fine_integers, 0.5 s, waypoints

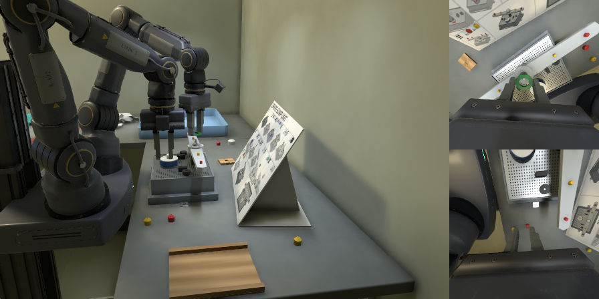R 291 -140 171, 0 0 -100, 100 1 0, 22. L 390 36 189, 0 1 -100, -64 -77 -1, 36. Base. Camera 309 -995 451, 16 94 -30, 99 -17 1
29148,-14032,17101,-22108,-22297,-69,2193,39007,3564,18939,-29454,10635,92,3639,0,0,0

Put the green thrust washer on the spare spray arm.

29126,-13977,17116,-22107,-22295,-72,2193,39015,3526,16491,-29489,10744,-6,2694,-9,-12,0
